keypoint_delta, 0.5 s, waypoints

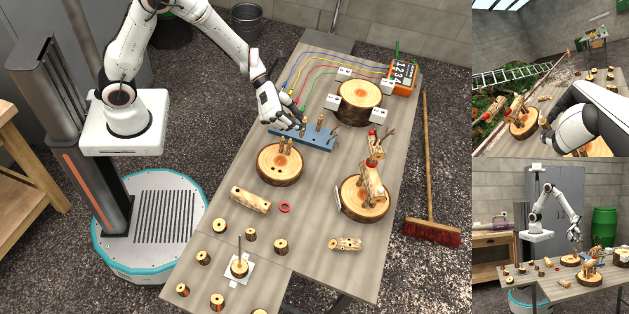R 230 974 871, 79 58 -20, -24 0 -97, 4, tips 21 47 176, 23 80 178, 9 64 89, -14 60 80, -31 59 72. Base. Camera 2026, 0 80 60, 100 0 0

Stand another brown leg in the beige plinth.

R441546444492500468490499479t501515496i503484494m500500499r500500500l501500500 B500500500
